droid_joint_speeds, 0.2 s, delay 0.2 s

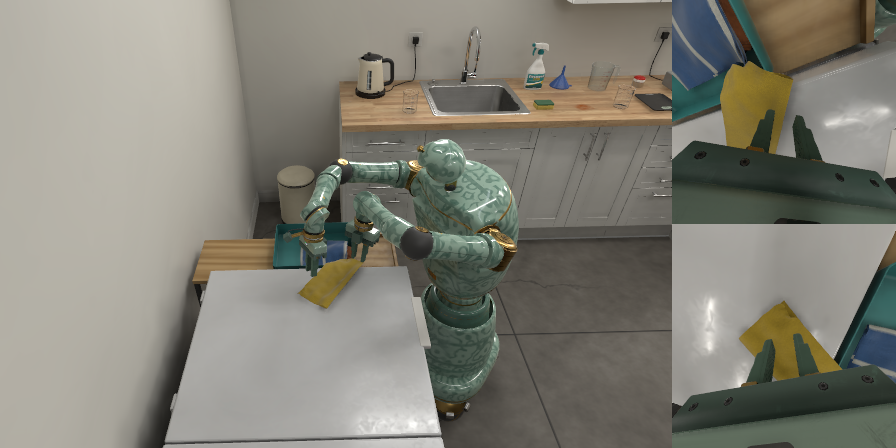R joints 121 12 -97 69 -108 96 22, 638 -28 145, 15 13 -98, 10 -99 -12, 27. L joints 130 3 -100 100 -108 100 -83, 455 -43 128, 16 7 -98, -55 84 -3, 27. Torso joints 181. Base. Camera 1007 1071 1238, -31 -73 -61, -92 40 -1

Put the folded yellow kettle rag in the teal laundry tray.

[0.02, -0.43, -0.10, -0.16, 0.01, 0.02, -0.59, 0.75, 0.00, 0.00, 0.00, 0.00, 0.00, 0.00, 0.00, 0.75, 0.000, 0.000, 0.000, 0.00]
